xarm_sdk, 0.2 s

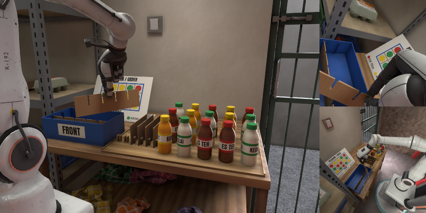R 553 134 193, 2 1 -100, 57 82 2, 0, tips 21 56 176, 23 74 178, 9 64 89, -14 61 79, -31 59 72. Camera -200 -496 379, 86 45 -25, 46 -89 0
arm.set_servo_cartesian([552.8, 133.8, 193.1, 178.6, 0.7, 145.0])
arm.set_gripper_position(0)
arm.move_thumb(20.9, 56.4, 175.7)
arm.move_index(23.4, 74.5, 178.4)
arm.move_middle(9.3, 64.0, 88.7)
arm.move_ring(-14.0, 61.2, 79.3)
arm.move_little(-31.1, 59.4, 71.9)

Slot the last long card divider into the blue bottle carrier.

arm.set_servo_cartesian([548.2, 153.7, 192.6, 177.9, 1.6, 136.0])
arm.move_thumb(23.5, 72.2, 170.8)
arm.move_index(26.5, 57.1, 172.0)
arm.move_middle(9.3, 63.5, 88.8)
arm.move_ring(-14.2, 60.9, 79.4)
arm.move_little(-30.3, 59.1, 72.4)
